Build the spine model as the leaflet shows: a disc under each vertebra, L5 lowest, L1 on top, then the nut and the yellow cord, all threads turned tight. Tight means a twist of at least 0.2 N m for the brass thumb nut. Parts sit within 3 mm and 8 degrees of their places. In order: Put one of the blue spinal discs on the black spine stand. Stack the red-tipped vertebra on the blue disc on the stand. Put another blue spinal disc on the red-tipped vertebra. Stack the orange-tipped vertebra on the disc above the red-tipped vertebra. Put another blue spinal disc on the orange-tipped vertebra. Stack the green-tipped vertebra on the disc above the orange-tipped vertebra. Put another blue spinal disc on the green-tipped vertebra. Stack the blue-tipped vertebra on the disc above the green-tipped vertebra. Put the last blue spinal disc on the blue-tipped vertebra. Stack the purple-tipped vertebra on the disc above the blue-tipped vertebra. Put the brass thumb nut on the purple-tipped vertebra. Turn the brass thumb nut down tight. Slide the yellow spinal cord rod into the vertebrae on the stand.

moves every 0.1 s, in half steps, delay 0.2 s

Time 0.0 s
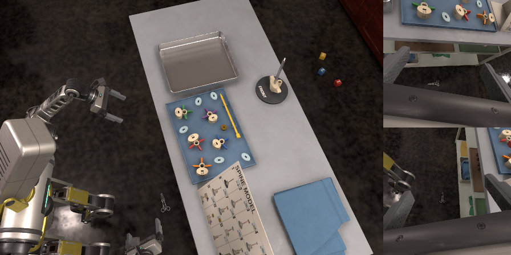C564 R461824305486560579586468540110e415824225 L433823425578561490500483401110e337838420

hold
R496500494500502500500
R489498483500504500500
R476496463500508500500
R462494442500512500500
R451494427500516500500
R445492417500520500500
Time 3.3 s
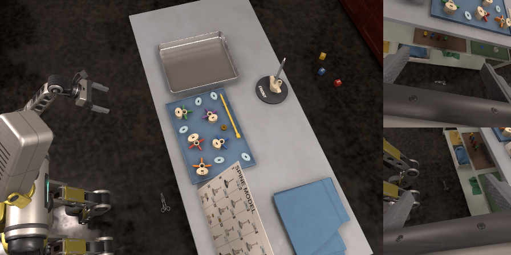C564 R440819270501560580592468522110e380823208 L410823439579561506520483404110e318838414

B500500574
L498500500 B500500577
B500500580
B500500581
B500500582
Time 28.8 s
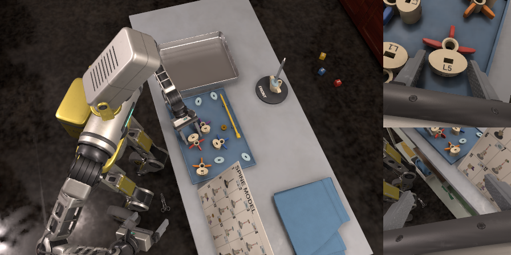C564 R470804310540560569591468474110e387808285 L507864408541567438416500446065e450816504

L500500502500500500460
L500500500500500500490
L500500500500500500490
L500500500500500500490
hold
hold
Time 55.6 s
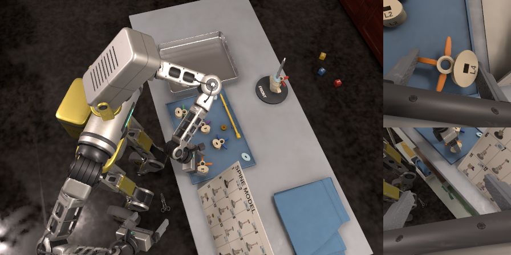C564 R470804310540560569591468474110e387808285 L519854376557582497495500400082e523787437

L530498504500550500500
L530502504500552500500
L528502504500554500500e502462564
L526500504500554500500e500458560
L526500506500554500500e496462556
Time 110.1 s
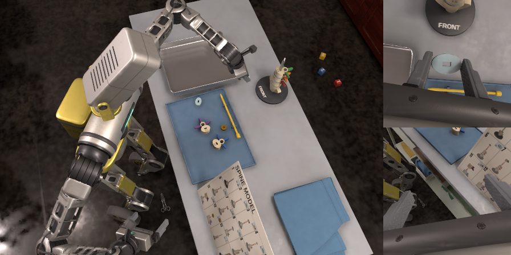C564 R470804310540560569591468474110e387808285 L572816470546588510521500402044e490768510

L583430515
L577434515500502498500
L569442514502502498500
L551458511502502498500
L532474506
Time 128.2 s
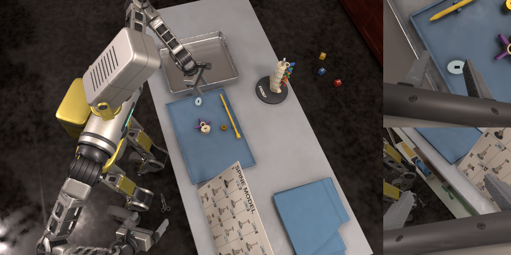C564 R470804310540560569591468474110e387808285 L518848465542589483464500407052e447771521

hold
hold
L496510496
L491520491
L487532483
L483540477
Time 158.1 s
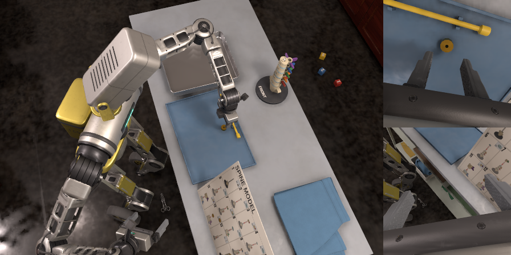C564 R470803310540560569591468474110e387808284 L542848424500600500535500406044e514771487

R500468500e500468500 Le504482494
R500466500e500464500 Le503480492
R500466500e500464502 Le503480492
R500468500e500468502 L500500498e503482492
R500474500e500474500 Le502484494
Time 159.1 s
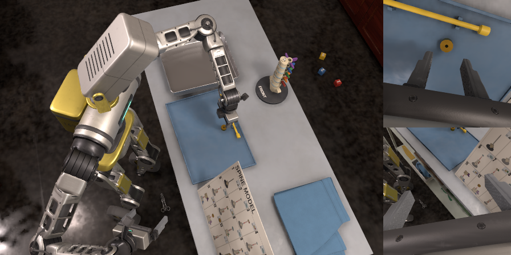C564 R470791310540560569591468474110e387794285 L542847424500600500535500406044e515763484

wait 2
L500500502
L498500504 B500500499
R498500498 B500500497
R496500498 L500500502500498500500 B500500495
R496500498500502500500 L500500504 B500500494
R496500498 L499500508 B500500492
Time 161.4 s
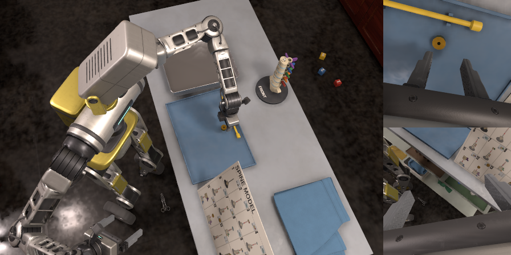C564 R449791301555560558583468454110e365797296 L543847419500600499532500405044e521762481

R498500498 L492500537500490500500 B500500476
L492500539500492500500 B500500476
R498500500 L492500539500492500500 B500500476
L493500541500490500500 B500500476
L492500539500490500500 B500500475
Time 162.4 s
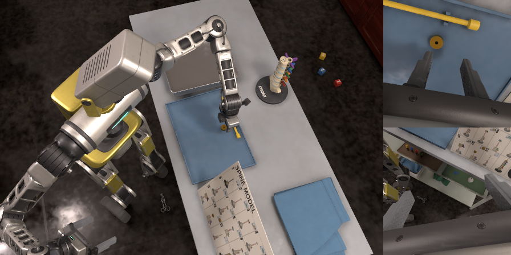C564 R431791298565560547573468440110e348797309 L543847418500600500532500405044e524760480

L492500539500492500500 B500500477
R502500500 L492500539500490500500 B500500478
L492500539500490500500 B500500478
R502500500 L492500539500490500500 B500500479
R502500500 L492500537500492500500 B500500480
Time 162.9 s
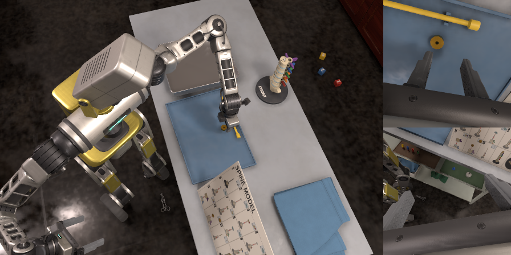C564 R423791298568560541568468434110e340797316 L543847419500600499532499405044e524758480

R502500500500498500500 L492500535500492500500 B500500481
R504500500 L494500532500492500500 B500500482
L494500530500492500500 B500500483
R502500500 L494500530500494500500 B500500484
R502500500 L494500528500494502500e479498519 B500500485
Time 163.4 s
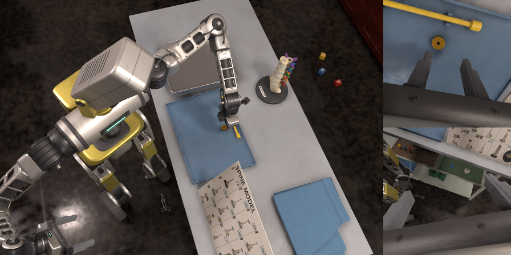C564 R416791298571560537563468429110e335797321 L543847419500600499532499405044e523757479

R504500500 L494500526500494502500e479500517 B500500486
R504500500500498500500e500500498 L496500524502494500500e479500517 B500500487
R504500500e500492496 L496500524502494500500 B500500489
R504500500500498500500 L497500520500494500500 B500500491
R506500500 L495500520500496500500 B500500492
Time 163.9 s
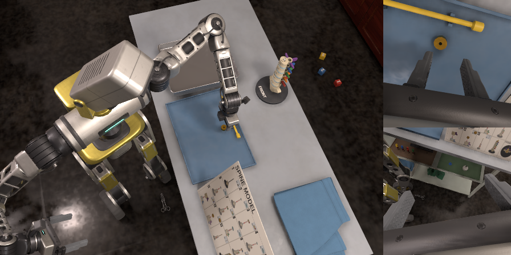C564 R412791298572560534561468427110e331796325 L543847421500600500533500406044e522756479

R506500500 L497500516500496500500 B500500493
R504500500500498500500 L497500512 B500500495
R504500500 L499500512500498500500 B500500497
R506500498 L499500510500498500500 B500500498
L498500506500498500500
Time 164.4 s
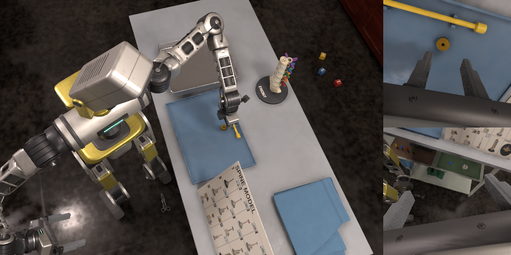C564 R411791298573560533560468427110e329795325 L543847422500600500534500406044e520755480

R504500500500498500500 L498500504500498500500
L498500504
R502500500 L500500504
L500500502
hold
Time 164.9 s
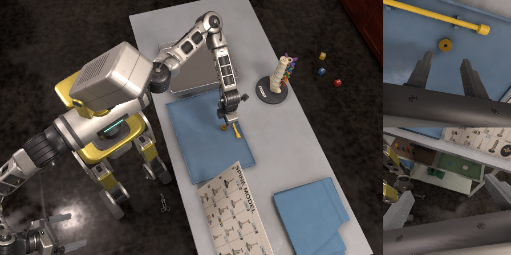C564 R412791298572560534561468427110e329795324 L542847423500600500535500406044e519755480

hold
L500504500500494500500
L500508502500488500500
L500514502500478500500
L500520502500472500500
L500532502500478500500
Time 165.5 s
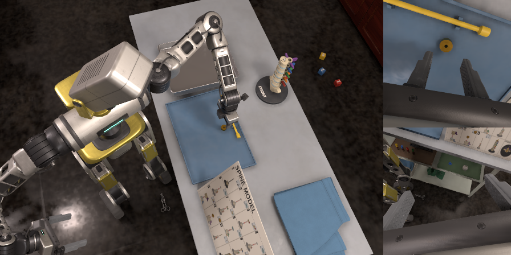C564 R412791298572560534561468427110e329795324 L542849423500600500544500410044e520755480

L500544502500486500500
L500544500500492498500
L500538500
L500532500500500500500
L500528500
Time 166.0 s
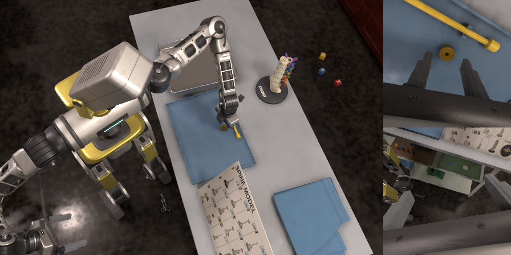C564 R412791298572560534561468427110e329795324 L542858424500600500555500416044e526756475

L500522500
L500518502
L500510500
hold
hold
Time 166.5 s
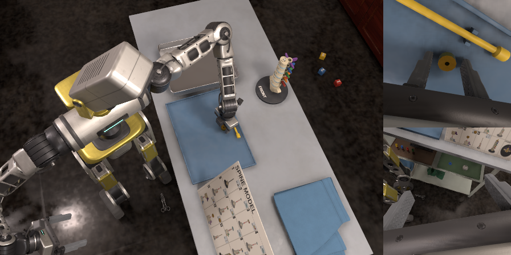C564 R412791298572560534561468427110e329795324 L542865424500600500555500416044e529757472

L500500500500500500460
L500500500500500500460
L500500500500500500474
hold
hold
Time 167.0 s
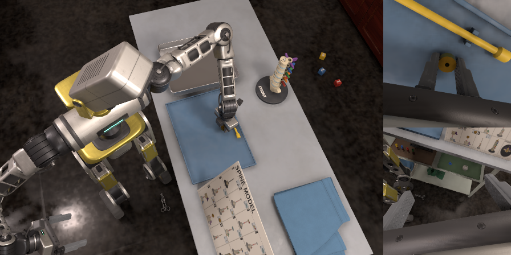C564 R412791298572560534561468427110e329795324 L542865424500600500554500416025e529757472

hold
L500488500
L500472500
L502450500500498500500
L504434504500496500500
L513428511500486500500
L525430520500472500500
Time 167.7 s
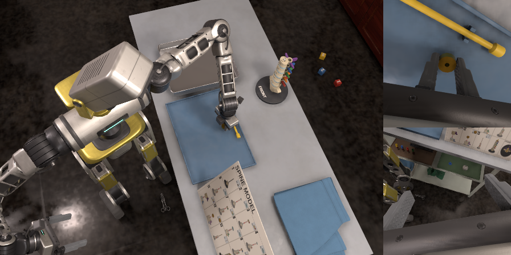C564 R412791298572560534561468427110e329795324 L543857424500600500555500417025e523755477

L542438529500458502500
L552446537502448502500
L559450540500442500500
L559450542500440500500
L557452545500440500500
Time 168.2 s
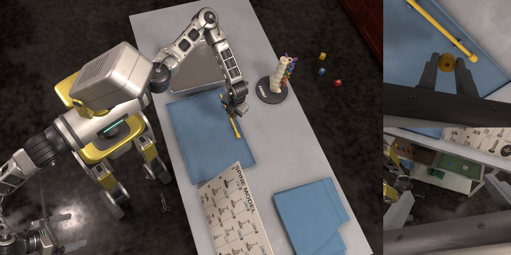C564 R412791298572560534561468427110e329795324 L554838432500600500584500446025e514753484

L559452542502442500500e494508504
L559450542502442500500
L559450542502442500500
L557452543500442500500
L557452541500442498500
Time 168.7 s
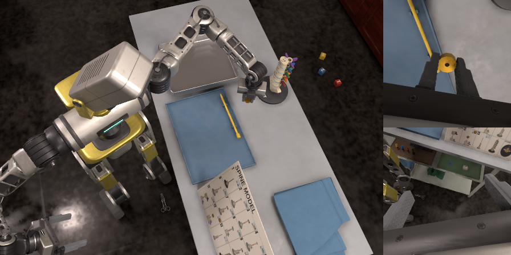C564 R412791298572560534561468427110e329795324 L569826443500600500600500494025e513753485

L559452542502442498500
L559452542502442500500e523506485
L559450542500442500500
L559450542500440500500
L557452543502440500500
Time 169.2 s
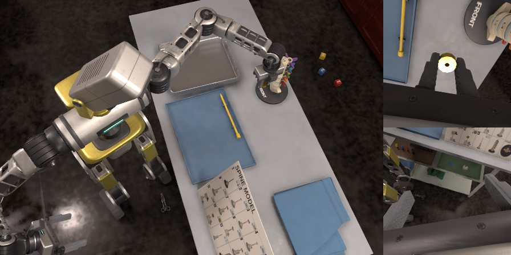C564 R412791298572560534561468427110e329795324 L586811456500600499585500552025e518754481

L557452541502444500500
L550458537502450498500
L542466529502458498500
L529476522502472498500
L517484513500484500500
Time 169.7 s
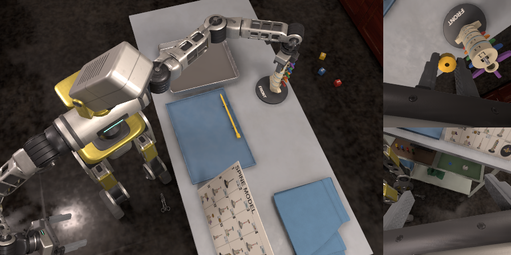C564 R412791298572560534561468427110e329795325 L599800465500600500553500585025e529754472

L508492505500492500500
hold
L500500500
hold
L500500502
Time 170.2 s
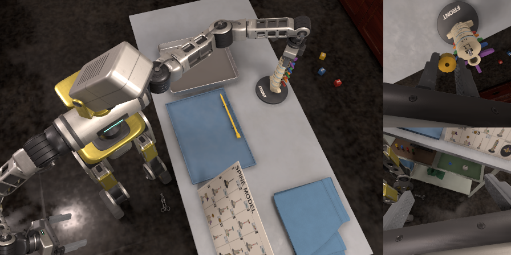C564 R412791298572560534561468427110e329795325 L602797468500600500543500590025e531754469

L503500512500498500500
L503502524500494500500
L506502536500490500500
L507502544502490500500
L504508534502492500500
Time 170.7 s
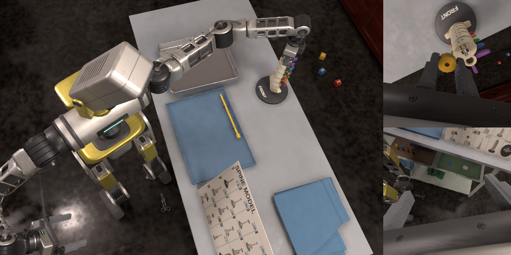C564 R412791298572560534561468427110e329795324 L603797471500600500540500592025e532754468

L503512518
L502512508
L500510502
L500510500
L500510500
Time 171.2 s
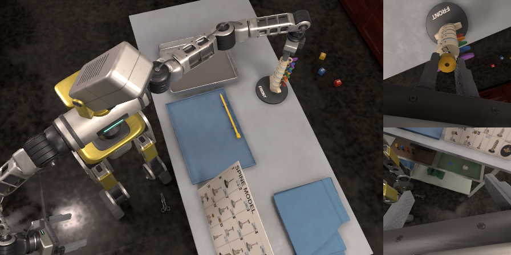C564 R412791298572560534561468427110e329795324 L604800478500600500536500593025e533754467

L500512500
L498512500
L500510500
L500506500
L500504500
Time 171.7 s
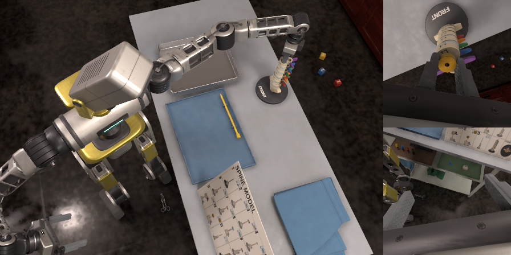C564 R412791298572560534561468427110e329795324 L604803478500600500536500593025e533754467

hold
hold
L500504500500544500500
L500504500500590500500
L500504500500608502500
L500504500500612502500
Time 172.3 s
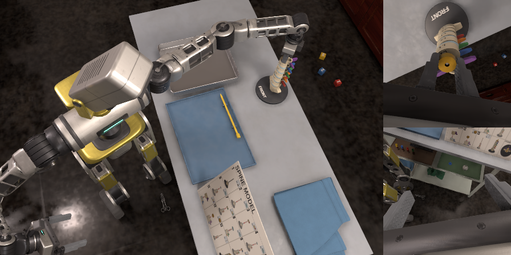C564 R412791298572560534561468427110e329795325 L604803478500600500563500578025e532754468

L500504500500612500500
L500504500500610500500
L500504500500610502500
L500504500500612502500
L500504500500612500500
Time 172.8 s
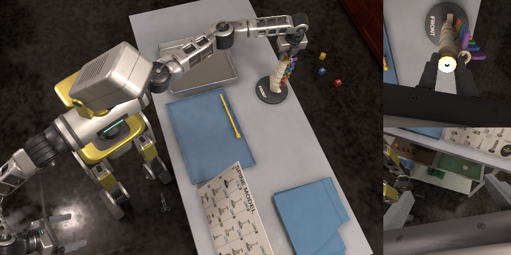C564 R412791298572560534561468427110e329795325 L604803478500600500599500486025e533754467

L500504500500612500500
L500504500500610502500
L500504500500610502500
L498502500500612500500
L498502500500612500500e498504506
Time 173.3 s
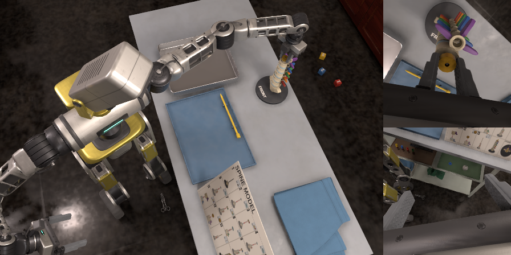C564 R412791298572560534561468427110e329795325 L604803478500600500549500413025e533754467

L498502500500610500500
L500502500500610502500
L500502500502612502500
L500502500500612500500
L500502500500610500500
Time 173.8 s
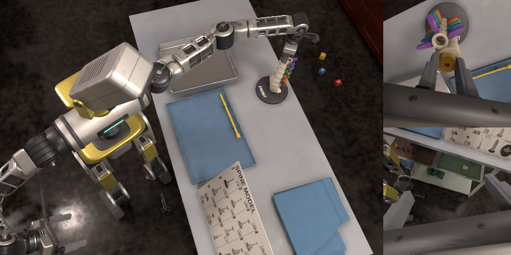C564 R412791298572560534561468427110e329795324 L604803478500600500441500419025e533754467

L500502500500610500500
L500502500500610500500
L500502500500610502500
L500502500500610502500
L500502500500610500500
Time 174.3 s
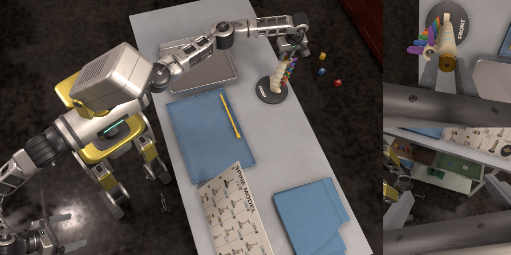C564 R412791298572560534561468427110e329795324 L604804478500600500400500509025e533754467

L500502500500610500500
L500502500500608502500
L500502500500608502500
L500502500500596500500
L500502500500558500500
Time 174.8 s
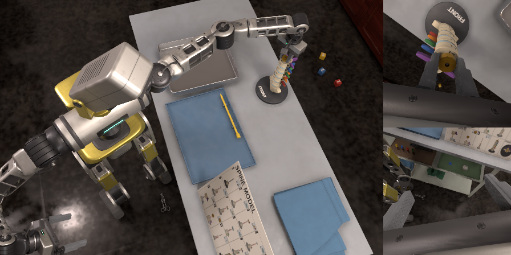C564 R412791298572560534561468427110e329795324 L604804478500600500447500585024e533754467

hold
hold
hold
L500502500500500500513
hold
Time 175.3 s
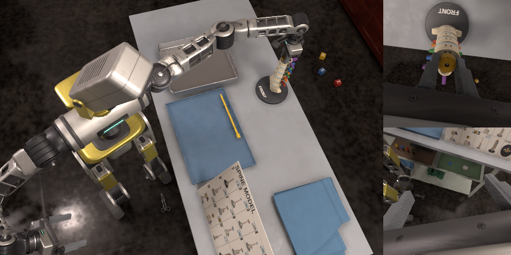C564 R412791298572560534561468427110e329795324 L604804478500600500480500598024e532754468

hold
hold
L500500500500474500500
L500500500500426500500
L500500500500394500500
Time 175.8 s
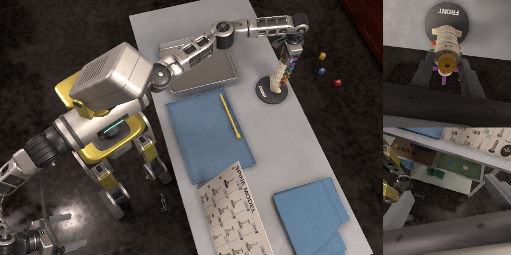C564 R412791298572560534561468427110e329795324 L604804478500600500473500596037e532754468

L500500500500386500500
L500500500500384500500
L500498500500384500500
L500500500500384500500
L500500500500384500500
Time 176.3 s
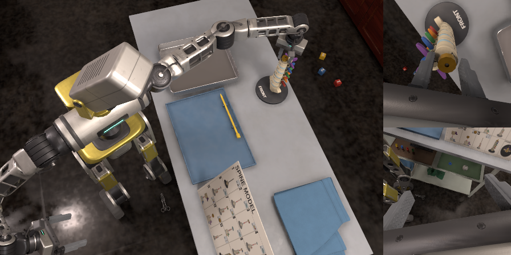C564 R412791298572560534561468427110e329795324 L604804478500600500401500515037e533754467

L500500500500384498500
L500500500502384498500
L500500500500384500500
L500498500500384500500
L500500500500384500500
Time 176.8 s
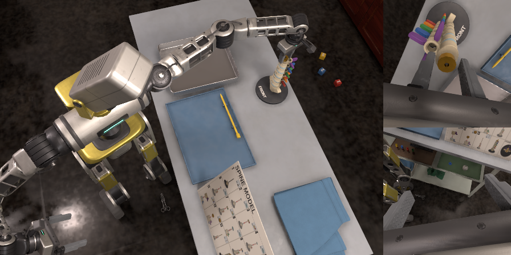C564 R412791298572560534561468427110e329795324 L604804478500600500441500419037e532753468

L500500500500384500500
L500500500500382500500
L500500500500382500500
L500500500500384500500
L500500500500384500500
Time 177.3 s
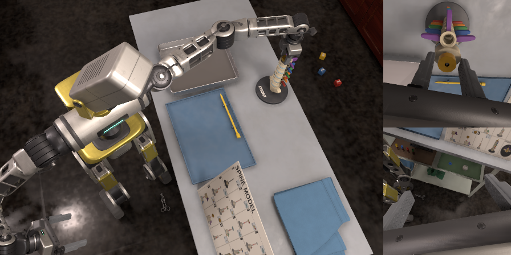C564 R412791298572560534561468427110e329795324 L604804477500600500535500406037e532753467

L500500500502384500500e498504504
L500500500502384500500
L500498500500384498500
L500500500500384498500
L500500500500384500500
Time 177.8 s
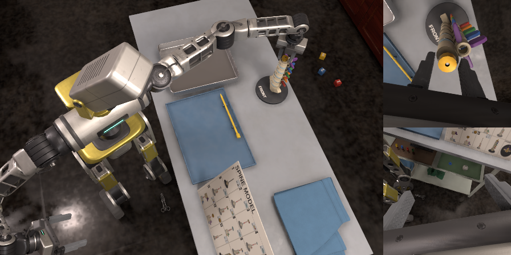C564 R412791298572560534561468427110e329795324 L604804478500600500599500488037e532753468

L500500500500384500500
L500500500500384500500
L500500500500384500500
L500500500500410500500
L500500500500456500500
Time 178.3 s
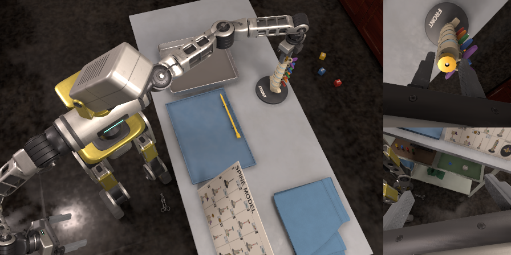C564 R412791298572560534561468427110e329795324 L604804478500600501557500582037e532753467

L500500500500488500463
hold
hold
hold
L500500500500526500500
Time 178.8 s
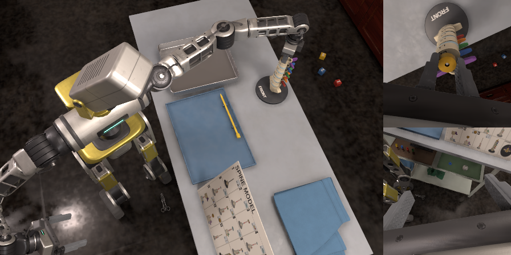C564 R412791298572560534561468427110e329795324 L604804478500600501539500592025e533753467

L500500500500570500500
L500500500500602500500
L500500500500612500500
L500500500500612500500
L500500500500612502500
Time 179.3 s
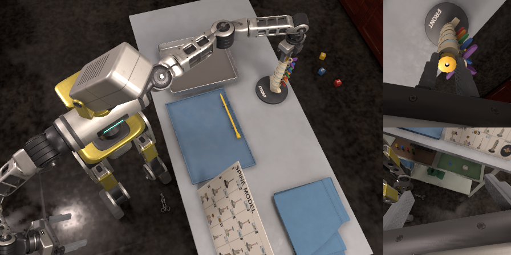C564 R412791298572560534561468427110e329795324 L604804478500600501587499548025e532753468

L500500500500614502500e502506500
L500500500500614500500
L500500500500612500500
L498500500500612502500
L498500500500612502500
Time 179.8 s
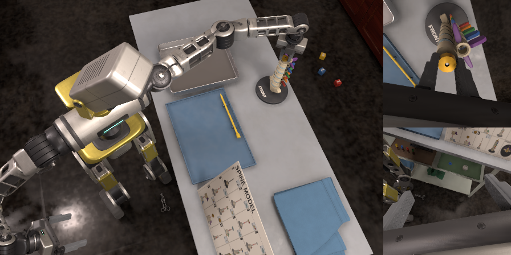C564 R412791298572560534561468427110e329795324 L604804478500600500579500439025e532753468

L500500500500612500500
L500500500500614500500
L500500500500614502500
L500500500500612502500
L500500500500612500500
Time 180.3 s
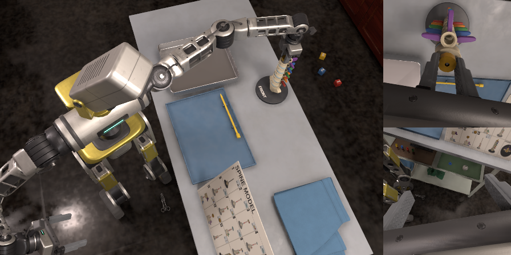C564 R412791298572560534561468427110e329795324 L604804478500600500496500400024e532753468

L500500500500612500500
L500500500500612500500
L500500500500614500500
L500500500500614502500e502506500
L500500500500612502500
